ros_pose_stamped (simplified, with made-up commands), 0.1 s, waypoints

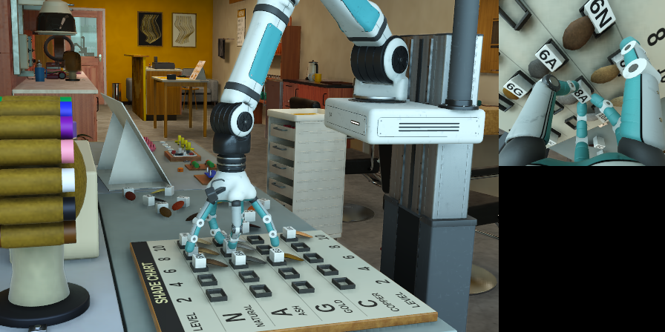R 478 261 48, 0 0 -100, 7 -100 0, 28, tips 0 -21 145, 89 -29 145, 13 18 145, -13 18 146, -89 -29 145. Base. Camera 684 1479 433, -19 -96 -18, -98 19 2
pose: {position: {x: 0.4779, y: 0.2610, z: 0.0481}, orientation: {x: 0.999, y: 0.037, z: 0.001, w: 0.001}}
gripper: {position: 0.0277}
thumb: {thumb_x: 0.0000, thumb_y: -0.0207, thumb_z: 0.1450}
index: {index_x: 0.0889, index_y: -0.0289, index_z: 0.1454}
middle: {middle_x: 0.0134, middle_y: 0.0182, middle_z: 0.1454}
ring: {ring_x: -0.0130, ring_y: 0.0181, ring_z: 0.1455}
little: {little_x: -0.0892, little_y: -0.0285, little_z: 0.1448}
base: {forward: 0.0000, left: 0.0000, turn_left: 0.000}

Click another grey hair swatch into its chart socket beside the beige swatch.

pose: {position: {x: 0.4773, y: 0.2601, z: 0.0382}, orientation: {x: 0.999, y: 0.046, z: -0.001, w: 0.000}}
gripper: {position: 0.0138}
thumb: {thumb_x: 0.0000, thumb_y: 0.0061, thumb_z: 0.1267}
index: {index_x: 0.0888, index_y: -0.0290, index_z: 0.1454}
middle: {middle_x: -0.0017, middle_y: -0.0037, middle_z: 0.1294}
ring: {ring_x: 0.0017, ring_y: -0.0024, ring_z: 0.1303}
little: {little_x: -0.0893, little_y: -0.0285, little_z: 0.1447}
base: {forward: -0.0004, left: 0.0002, turn_left: 0.000}
